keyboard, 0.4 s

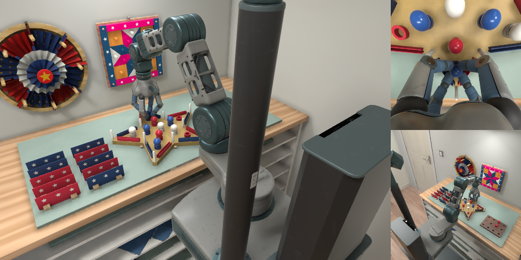R -204 569 1005, -1 100 1, -98 -1 19, 20, tips 0 -19 156, 20 0 156, 0 20 156, -19 0 156. Base. Camera 630, -1 55 84, 100 1 0

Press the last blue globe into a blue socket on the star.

> r19 x15 thumb 0 -2 1 index 3 0 2 middle 0 4 2 ring -3 0 2
